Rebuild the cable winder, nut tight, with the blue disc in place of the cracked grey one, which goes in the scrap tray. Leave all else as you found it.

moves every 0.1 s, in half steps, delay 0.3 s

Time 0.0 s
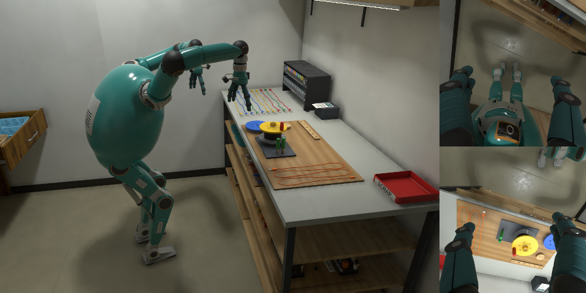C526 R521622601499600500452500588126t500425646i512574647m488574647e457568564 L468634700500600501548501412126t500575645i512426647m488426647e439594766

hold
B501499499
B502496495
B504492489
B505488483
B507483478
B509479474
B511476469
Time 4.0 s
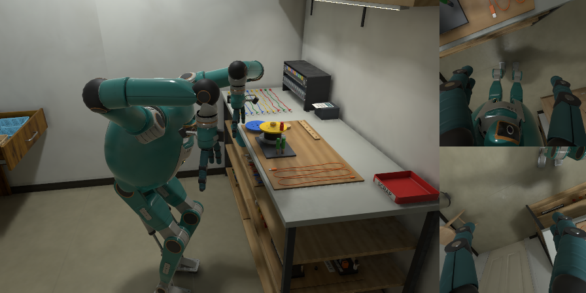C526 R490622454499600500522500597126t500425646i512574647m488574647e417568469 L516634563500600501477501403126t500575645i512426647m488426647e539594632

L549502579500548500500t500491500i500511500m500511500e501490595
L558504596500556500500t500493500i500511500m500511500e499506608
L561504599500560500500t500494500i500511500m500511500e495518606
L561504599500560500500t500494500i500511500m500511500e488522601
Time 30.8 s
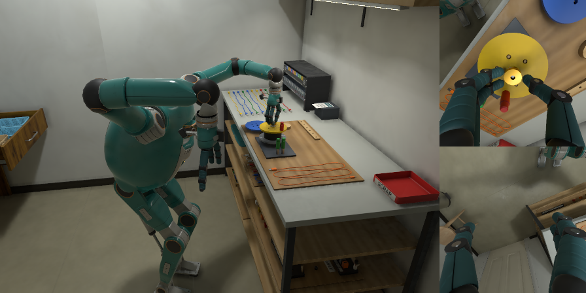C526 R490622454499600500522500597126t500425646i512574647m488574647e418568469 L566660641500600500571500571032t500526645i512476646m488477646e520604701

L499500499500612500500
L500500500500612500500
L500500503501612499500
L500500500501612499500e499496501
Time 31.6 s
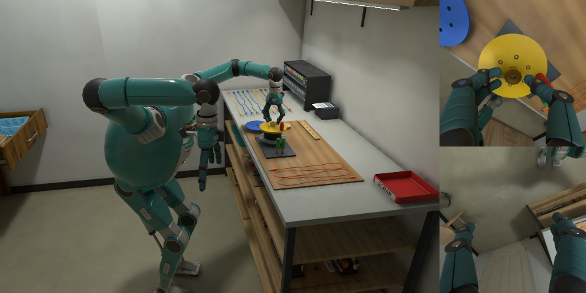C526 R490622454499600500522500597126t500425646i512574647m488574647e417568469 L566660641500600500565500424038t500528645i512473646m488473646e521605701

L500500500500612500500
L500500500501612499500
L500500500500610500500e500498500
L500502500500610500500
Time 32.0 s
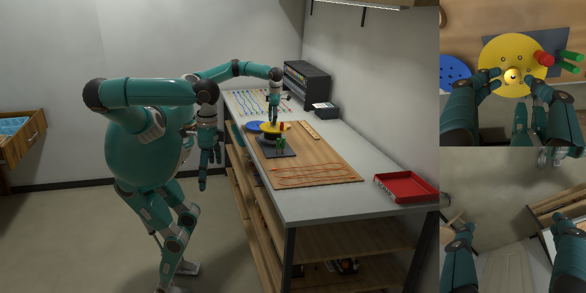C526 R490622454499600500522500597126t500425646i512574647m488574647e417568469 L566660641500600500488500401038t500528645i512473646m488473646e521606701

L500504500500612500500
L500508500501612499500
L500510500501612499500
L500510500500604500500
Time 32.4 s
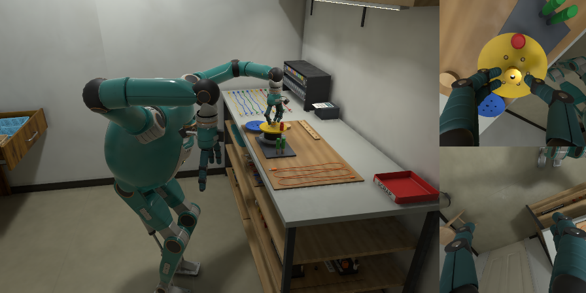C526 R490623454499600500522500597126t500425646i512574647m488574647e417568469 L566660641499600500419500441038t500528645i512473646m488473646e521606701

L500506500500566500500
L500504500500524500500
hold
hold
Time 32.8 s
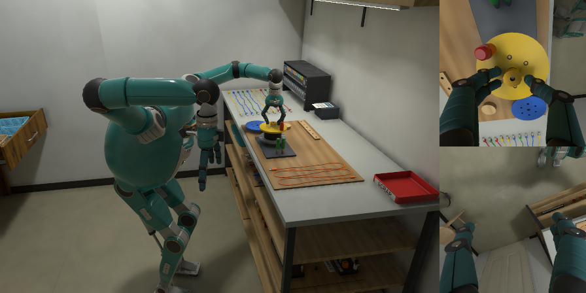C526 R490622454499600500523500597126t500425646i512574647m488574647e417568469 L566662641500600501402500518038t500528645i512473646m488473646e521608701

Lt500496500i500504500m500504500
L500500500500492500500t500488500i500512500m500512500
L500500500500470500500t500488500e497492503
L500498500500444500500t500498500i500501500m500501500
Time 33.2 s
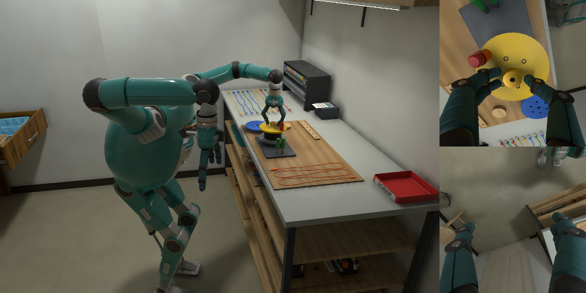C526 R490622454499600500522500597126t500425646i512574647m488574647e417568469 L566663641500600500404500528038t500528645i512473646m488473646e521609701

L500498500500418500500t500495497i500501498m500502498
L501500499500402500500t500489494i500507496m500507496
L500500500499394499500t500485494i500510496m500510496
L500498500499392499500t500487495
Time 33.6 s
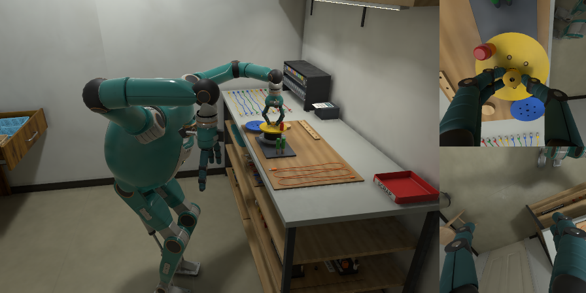C526 R490622454499600500522500597126t500425646i512574647m488574647e417568469 L565662641500600501400500499025t500522646i512480647m488479647e521608701

L501498501500392500500t500486495i500511497m500509498
L501498501500392500500e499494501
L501498501500392500500
L501498501500392500500
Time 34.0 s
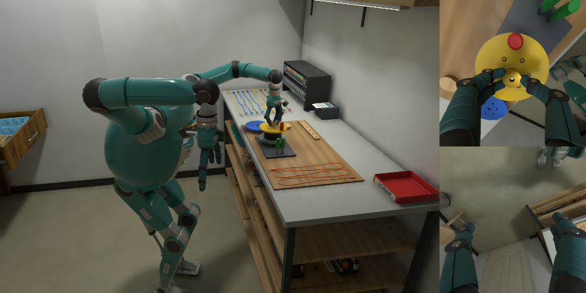C526 R490622454499600500523500597126t500425646i512574647m488574647e417568469 L565663641500600500423500437022t500520644i512481646m488481645e521608701

L501498501500392500500
L500500503500394500500e497492503
L499500501500392500500
L499498501500392500500
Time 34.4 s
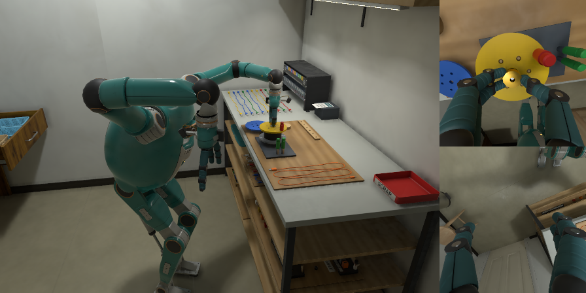C526 R490622454499600500523500597126t500425646i512574647m488574647e417568469 L566663640500600500501500400021t500520645i512482646m488482646e521607701

L499498501500392500500
L499500501500392500500
L499500501500392500500
L499498501500394500500e500490497
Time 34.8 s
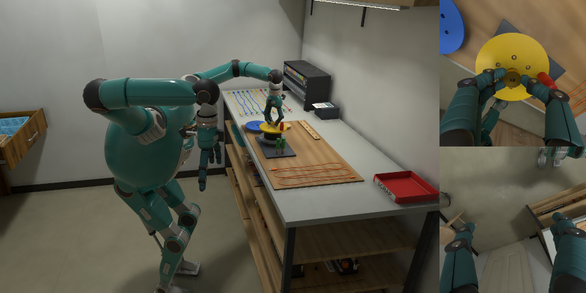C526 R491622454499600500523500597126t500425646i512574647m488574647e418568469 L566662641500600500572500430021t500520645i512482646m488482646e521606701

L499498501500392500500
L499500501500392500500
L499500501500392500500
L497498500500392500500
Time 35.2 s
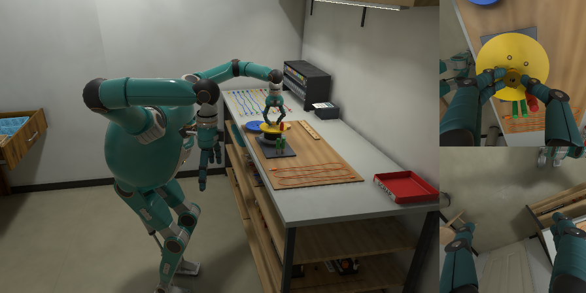C526 R491622454499600500522500597126t500425646i512574647m488574647e418568469 L566662641500600501600500492021t500521645i512482646m488482646e521606700

L497498500500394500500
L497496500500394500500
L497496500500394500500e497492503
L497494500499400499500
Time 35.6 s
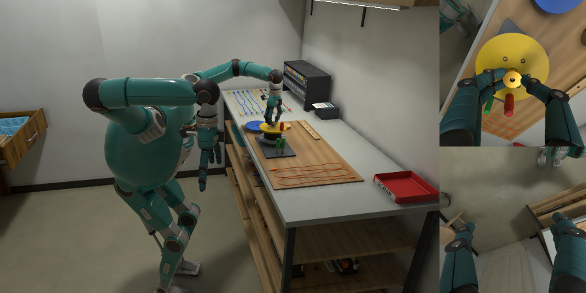C526 R491623454499600500522500597126t500425646i512574647m488574647e417568469 L566662641500600501568499573021t500520645i512482646m488482646e521605700

L499494499499436499500
L499494499499476501500
hold
L499496499500500500500
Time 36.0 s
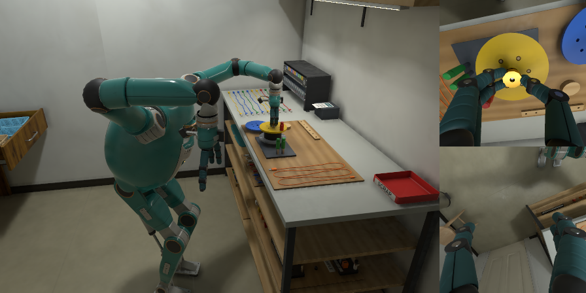C526 R491622454499600500522500597126t500425646i512574647m488574647e418568469 L566662641500600501502499600021t500520645i512481646m488482646e521604701

hold
hold
L500500500
hold
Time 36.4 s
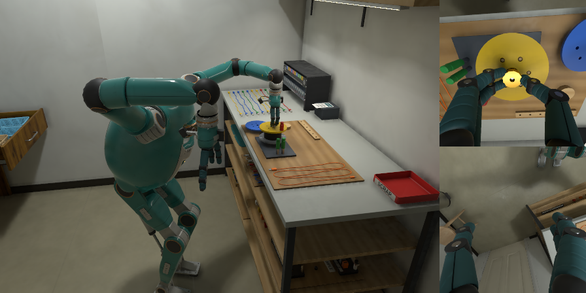C526 R491622454499600500522500597126t500425646i512574647m488574647e417568469 L566662641500600500497500600021t500520645i512481646m488482646e521604701

hold
hold
L500500500
Lm500509497
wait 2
L500500500500502500500i500510497
L499496499500508500500t500493498i500505499m500504499
L499492499500520500500t500501500i500499500m500499500
L499488499500558500500t500502500i500498500m500498500
L499486499500594500500t500502500i500497500m500497500
